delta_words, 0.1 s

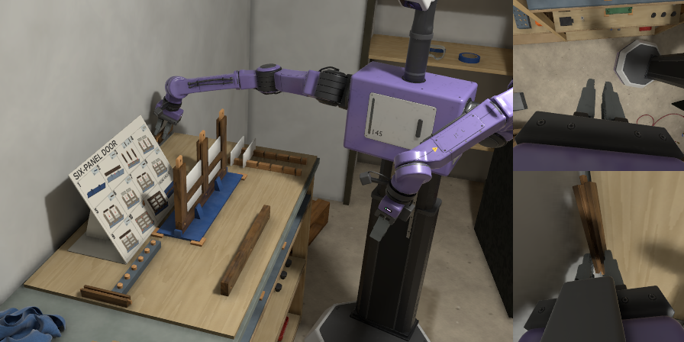R -333 982 2010, -34 94 9, 91 35 -23, 22. L 331 847 1202, -22 97 14, 52 0 85, 16. Base. Camera 1924, 1 49 87, 100 -3 0

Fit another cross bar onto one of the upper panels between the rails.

R right 24 up 57 near 27 tipaway 2 ccw 14 tipright 1 close 22 L right 1 tipaway 0 B500500500
